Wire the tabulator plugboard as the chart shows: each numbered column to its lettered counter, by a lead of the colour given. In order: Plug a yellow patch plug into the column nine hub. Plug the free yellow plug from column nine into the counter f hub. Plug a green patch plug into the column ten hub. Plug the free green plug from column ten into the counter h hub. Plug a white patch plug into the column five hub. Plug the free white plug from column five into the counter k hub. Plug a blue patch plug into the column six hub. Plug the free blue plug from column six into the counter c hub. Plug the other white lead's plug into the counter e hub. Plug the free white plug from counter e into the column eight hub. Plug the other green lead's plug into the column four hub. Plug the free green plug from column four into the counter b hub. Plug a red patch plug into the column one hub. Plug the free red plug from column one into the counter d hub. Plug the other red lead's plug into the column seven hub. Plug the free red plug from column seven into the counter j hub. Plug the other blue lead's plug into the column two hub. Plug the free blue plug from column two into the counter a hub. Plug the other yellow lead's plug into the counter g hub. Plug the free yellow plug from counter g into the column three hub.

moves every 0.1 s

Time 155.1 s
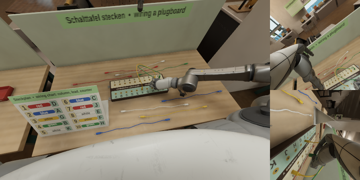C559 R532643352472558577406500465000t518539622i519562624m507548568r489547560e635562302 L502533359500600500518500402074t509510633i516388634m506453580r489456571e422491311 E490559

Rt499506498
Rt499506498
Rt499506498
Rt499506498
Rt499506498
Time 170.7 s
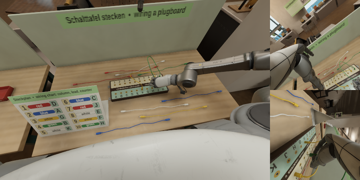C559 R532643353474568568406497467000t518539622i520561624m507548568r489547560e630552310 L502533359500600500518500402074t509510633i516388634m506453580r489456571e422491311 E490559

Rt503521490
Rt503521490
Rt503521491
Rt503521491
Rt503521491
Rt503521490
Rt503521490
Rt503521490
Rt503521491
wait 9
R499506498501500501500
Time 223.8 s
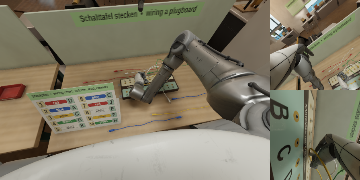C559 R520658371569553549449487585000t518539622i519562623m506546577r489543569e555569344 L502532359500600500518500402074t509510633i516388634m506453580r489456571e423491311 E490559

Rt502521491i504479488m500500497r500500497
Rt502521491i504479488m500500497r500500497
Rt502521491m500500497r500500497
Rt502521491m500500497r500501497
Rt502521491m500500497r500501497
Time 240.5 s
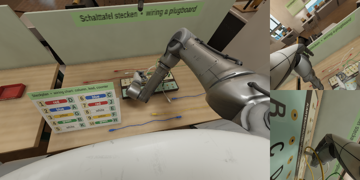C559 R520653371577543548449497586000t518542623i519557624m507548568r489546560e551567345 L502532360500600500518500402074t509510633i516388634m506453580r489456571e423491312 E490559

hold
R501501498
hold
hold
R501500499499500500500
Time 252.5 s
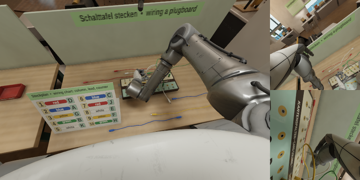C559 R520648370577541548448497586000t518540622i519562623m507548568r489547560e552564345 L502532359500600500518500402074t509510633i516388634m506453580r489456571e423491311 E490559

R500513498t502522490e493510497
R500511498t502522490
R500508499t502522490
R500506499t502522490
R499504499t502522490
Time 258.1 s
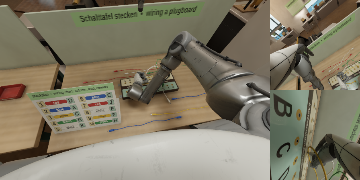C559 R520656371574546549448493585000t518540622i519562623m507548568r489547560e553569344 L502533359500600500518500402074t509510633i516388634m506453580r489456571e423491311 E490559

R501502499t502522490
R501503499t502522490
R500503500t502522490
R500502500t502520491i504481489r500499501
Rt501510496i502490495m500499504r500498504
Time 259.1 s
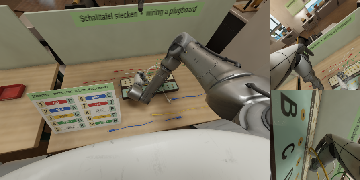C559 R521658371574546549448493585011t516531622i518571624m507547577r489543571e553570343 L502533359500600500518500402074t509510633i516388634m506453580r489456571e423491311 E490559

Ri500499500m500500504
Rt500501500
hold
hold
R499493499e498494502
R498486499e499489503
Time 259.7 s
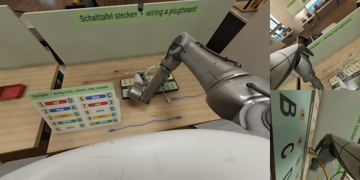C559 R521657371574546549448493585010t517532622i518570624m507547580r489543571e553569344 L502533359500600500518500402074t509510633i516388634m506453580r489456571e423491311 E490559

R499484499e501488503
R500486498
R499491499
R499496499
hold
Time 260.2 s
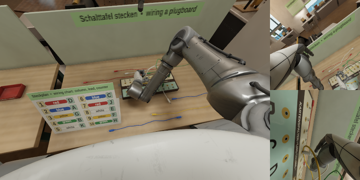C559 R520651371574546549448493585010t517532622i518570624m507547580r489543571e553565345 L502533359500600500518500402074t509510633i516388634m506453580r489456571e423491311 E490559

hold
hold
hold
hold
hold
hold
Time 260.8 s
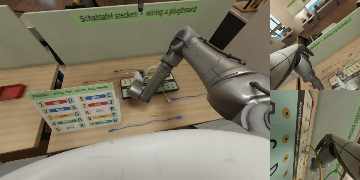C559 R520651371574546549448493585010t517532622i518570624m507547580r489543571e553565345 L502533359500600500518500402074t509510633i516388634m506453580r489456571e423491311 E490559

R500501499
R500502499t500502500i500498500
R500502499t501505500i501495500
Rt501505500i501495500
R499499499t501505500i501495500
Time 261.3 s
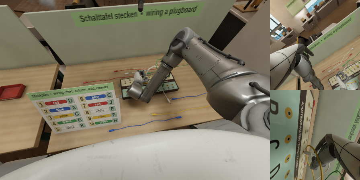C559 R520652371574546549448493585003t517536622i519565624m507547580r489543571e553566344 L502533359500600500518500402074t509510633i516388634m506453580r489456571e423491311 E490559

Rt501505500i500495500
Rt501505500i500495500
Rt501505500i500495500
Rt501505500i501494500
Rt500502500i500499500
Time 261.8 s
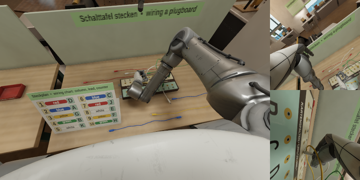C559 R520652371574546549448493585000t518542623i519560625m507547580r489543571e553566345 L502533359500600500518500402074t509510633i516388634m506453580r489456571e423491311 E490559

Rt501505498i501494497m500500499r500500499
Rt501510496i502490495m500500497r500500497
Rt501513495i502487493m500500496r500500497
Rt501513495r500500497
Rt502513495i503487493m500500497r500500497
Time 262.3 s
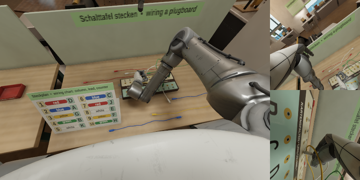C559 R520652371574546549448493585000t518543623i519559624m507547576r489543567e553566345 L502533359500600500518500402074t509510633i516388634m506453580r489456571e423491311 E490559

Rt502513495m500500497r500500497
Rt501513495m500500497r500500497
Rt501513495m500500497r500501497
Rt501513495m500500497r500501497
Rt501512495m500500497
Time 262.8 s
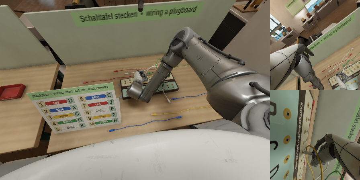C559 R520652371574546549448493585000t518544623i524558625m507547571r489544562e553566345 L502533359500600500518500402074t509510633i516388634m506453580r489456571e423491311 E490559

R501502499t501512495m500500497r500501498
R500504499t501512495m500501498
R500505498t502513495r500501499
R501506498t501513495m500501499r500502499
R501507498t501513495m500501499
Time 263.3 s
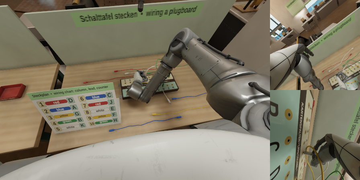C559 R520653371574545549448492585000t518543623i524558624m507548568r489547560e553567345 L502533359500600500518500402074t509510633i516388634m506453580r489456571e423491312 E490559

R501508499t501513495
R501509499t501513495
R501508498t501513494
R501508498t501513494
R501509498499500500500
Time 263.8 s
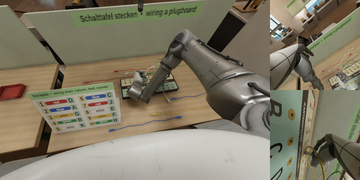C559 R520654372574545549448492585000t518543622i524558624m507549568r489547560e553568345 L502533359500600500518500402074t509510633i516388634m506453580r489456571e423491312 E490559

R501510498
R501512498
R501513497
R500500500500500500500
hold
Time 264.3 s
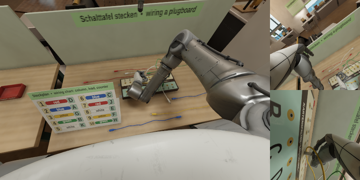C559 R520653372574546549449491585000t518542622i524557624m507549568r489547560e553568345 L502533360500600500518500402074t509510633i516388634m506453580r489456571e423491312 E490559

hold
hold
hold
hold
hold
hold
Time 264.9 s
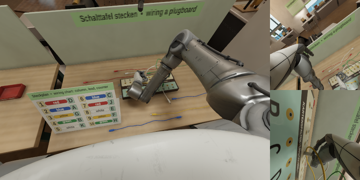C559 R520654372574546549449491585000t518542622i524557624m507549568r489547560e553568344 L502533359500600500518500402074t509510633i516388634m506453580r489456571e423491311 E490559

hold
hold
hold
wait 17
R500500499t502513495i498489494
Rt500507497i497494496m500499503r500498503
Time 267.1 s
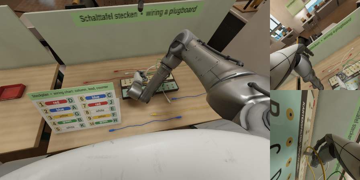C559 R520654372574546549449491585000t518542623i523557624m507549568r489547560e553568344 L502533359500600500518500402074t509510633i516388634m506453580r489456571e423491311 E490559

R500499499t499497499i496506499m500499506r500499505
Rt499491500i497512500m499499511r500497509
Rt499490500i498512501m500499508r500499506
Rt499492500m500500506r500499505
Rt499497500i499502500
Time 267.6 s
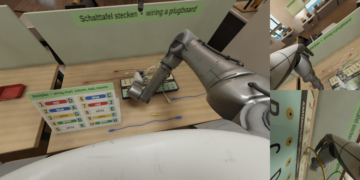C559 R520653371574546549449491585010t517532622i518570624m507547579r489544569e553568344 L502533359500600500518500402074t509510633i516388634m506453580r489456571e423491311 E490559

Rr500499502
hold
hold
Rt500501500
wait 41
Rt500499500i500501500
hold
R498493498
R496483497
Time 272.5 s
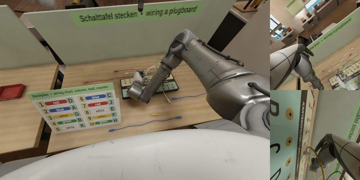C559 R520653371574546549449491585012t516531622i518571624m507547580r489543571e554567344 L502533359500600500518500402074t509510633i516388634m506453580r489456571e423491311 E490559

R493472498e500479505
R492463501e499471506
R494458510499499501500e507465506
R499457521499497502500e516460505
R508464522496491507500e535456502
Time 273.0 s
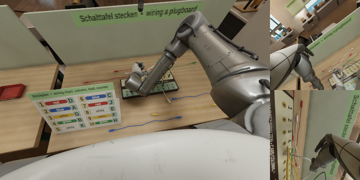C559 R517634376572547551447491584012t516531622i518571624m507547580r489543571e557552347 L502533359500600500518500402074t509510633i516388634m506453580r489456571e424491311 E490559

R517474514492483512500e563462495
R525483502489479515500e591479484
R530489492487478515500e595482473
R531492487487478513500e580476467
R529494483487480511500e568473464
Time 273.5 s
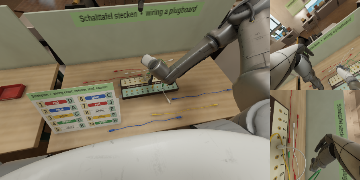C559 R527626377538571559423490563012t516531622i518571624m507547580r489543571e596536337 L502532359500600500518500402074t509510633i516388634m506453580r489456571e423491311 E490559

R526496481487481509500e560480461
R525499480487482508500e553485460
R525501480486483507500
R525502481486484505500
R522503482487485504500
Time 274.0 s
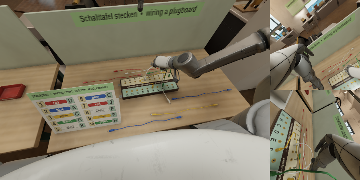C559 R539626367511587548408491537012t516531622i518571624m507547580r489543571e623528317 L502533359500600500518500402074t509510633i516388634m506453580r489456571e423491311 E490559

R520504483487485503500
R518506482486484502500
R518508481485484502500
R519510479484482501500
R519514476482479499500
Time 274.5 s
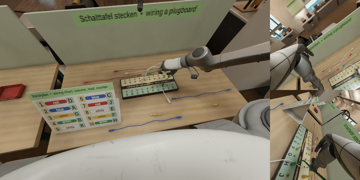C559 R549630357496596526401493510012t516531622i518571624m507547580r489543571e634532304 L502533359500600500518500402074t509510633i516388634m506453580r489456571e422491311 E490559

R517519474481477497500
R515523472480477496500
R513527471480476494500
R511530470481476492500
R509530472483477491500
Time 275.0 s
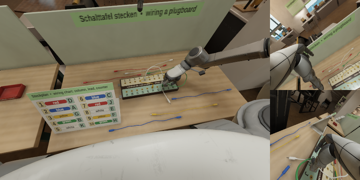C559 R557642341500600491405497469012t516531622i518571624m507547580r489543571e628538313 L502533359500600500518500402074t509510633i516388634m506453580r489456571e422491311 E490559

R508530475485479490500
R507529480489485492500
R505528484494492495500
R503520489
R502509494
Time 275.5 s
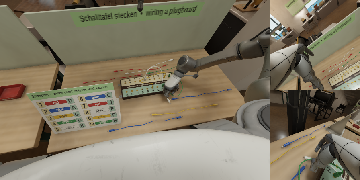C559 R561657331514596477414500448012t516531622i518571624m507547580r489543571e619547322 L502533359500600500518500402074t509510633i516388634m506453580r489456571e423491311 E490559

hold
hold
hold
R499499499
hold
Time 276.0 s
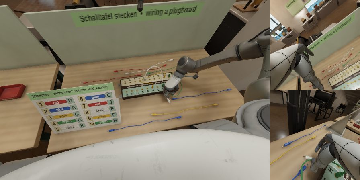C559 R561657331514596477414500448012t516531622i518571624m507547580r489543571e619547322 L502533359500600500518500402074t509510633i516388634m506453580r489456571e423491311 E490559

hold
hold
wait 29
R499506496
R499514494501499501500
R499518493
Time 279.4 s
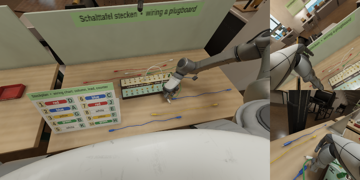C559 R561660330514597478415500448012t516531622i518571624m507547580r489543571e619550323 L502533359500600500518500402074t509510633i516388634m506453580r489456571e423491311 E490559

R499518494
R499518495501500500500
R499518496
R499513497
R499507497
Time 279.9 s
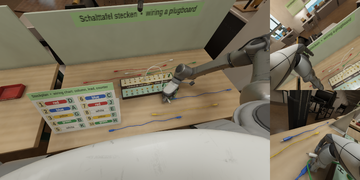C559 R561670328513597478415500448012t516531622i518571624m507547580r489543571e617557323 L502533359500600500518500402074t509510633i516388634m506453580r489456571e422491311 E490559

R500503498
hold
hold
R499499499t500501500i500498500
Rt501505500i501495500
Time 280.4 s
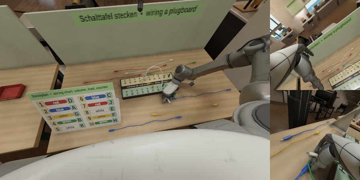C559 R561671328513597478415500448012t516531622i518571624m507547580r489543571e617557323 L502533359500600500518500402074t509510633i516388634m506453580r489456571e423491311 E490559

hold
Rt501504500i501495500
Rt501504500i500495500
Rt501504501i500495500
Rt501504500i500500499
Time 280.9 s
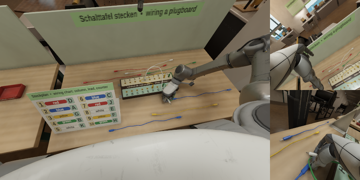C559 R561671328513597478415500448003t517536622i519564625m507547580r489543571e617557323 L502533359500600500518500402074t509510633i516388634m506453580r489456571e423491311 E490559

Rt501505500i500501499
Rt501506499
Rt501506500
Rt501506500
Rt501506500
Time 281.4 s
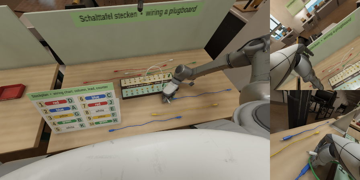C559 R561671328513597478415500448000t518541623i518567624m507547580r489543572e617557323 L502533359500600500518500402074t509510633i516388634m506453580r489456571e423491311 E490559

Rt501506497i501493497m500500499r500500499
Rt501511495i502487495m500500496r500500497
Rt502515493i503483493
Rt502515493m500500497r500500497
Rt502515493m500500497r500500497
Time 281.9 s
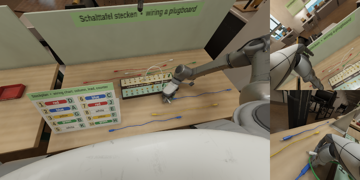C559 R561671328513597478415500448000t518542623i519565624m507547576r489543569e617557323 L502533359500600500518500402074t509510633i516388634m506453580r489456571e423491311 E490559

Rt502515494m500500497r500500497
Rt502515494m500500497r500500497
Rt502515494m500500497r500500497
Rt502515494m500500497r500501497
Rt502515494m500500497r500501497
